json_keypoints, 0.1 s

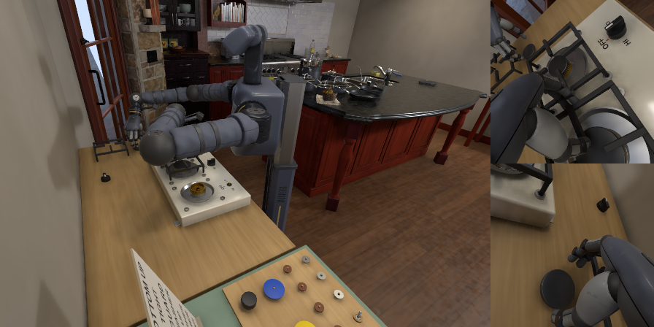R 599 -268 43, 0 0 -100, 12 99 0, 72, tips 15 3 124, 24 90 125, 6 90 125, -10 41 66, -21 39 60. L 361 3 114, -6 14 -99, -39 91 15, 47, tips 16 -16 125, 24 -77 125, 7 -77 125, -10 -43 56, -22 -42 51. Base. Camera 224 1011 645, -14 -85 -50, -99 13 5
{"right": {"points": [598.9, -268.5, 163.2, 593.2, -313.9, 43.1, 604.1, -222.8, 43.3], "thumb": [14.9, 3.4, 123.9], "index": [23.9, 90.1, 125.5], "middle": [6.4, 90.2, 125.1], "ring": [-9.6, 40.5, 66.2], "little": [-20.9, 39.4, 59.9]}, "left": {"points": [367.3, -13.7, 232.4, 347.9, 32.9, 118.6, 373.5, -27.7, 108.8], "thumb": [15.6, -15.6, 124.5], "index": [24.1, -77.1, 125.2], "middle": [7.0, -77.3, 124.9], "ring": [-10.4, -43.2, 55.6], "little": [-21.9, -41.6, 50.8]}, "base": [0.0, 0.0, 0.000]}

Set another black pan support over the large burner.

{"right": {"points": [600.0, -268.6, 161.9, 594.2, -314.8, 42.0, 605.7, -223.3, 41.7], "thumb": [14.9, 3.3, 123.9], "index": [23.9, 90.3, 125.5], "middle": [6.9, 90.2, 125.0], "little": [-20.7, 39.4, 60.0]}, "left": {"points": [366.7, -14.0, 229.6, 349.8, 26.4, 114.9, 369.7, -20.8, 107.1], "thumb": [18.2, -53.2, 113.4], "index": [21.5, -57.6, 121.2], "middle": [6.0, -58.7, 119.1], "ring": [-10.6, -43.5, 55.4], "little": [-21.5, -41.5, 50.7]}, "base": [0.1, 0.0, 0.000]}
